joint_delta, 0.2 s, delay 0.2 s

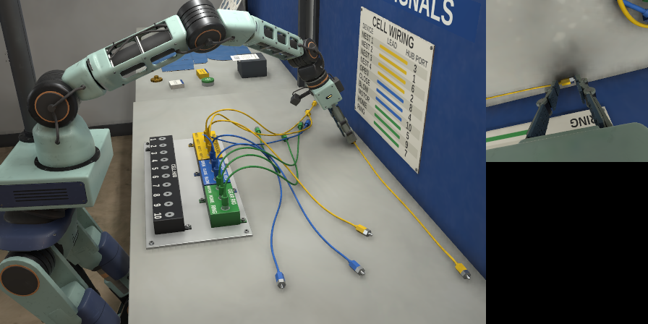R joints -5 63 37 64 -62 42 50, 753 272 33, 49 6 -87, -13 99 0, 40. Torso joints 356. Base. Camera 414 -1180 687, 2 89 -45, 100 -4 -3

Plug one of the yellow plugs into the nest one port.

R496511495488498495498490 B500500500
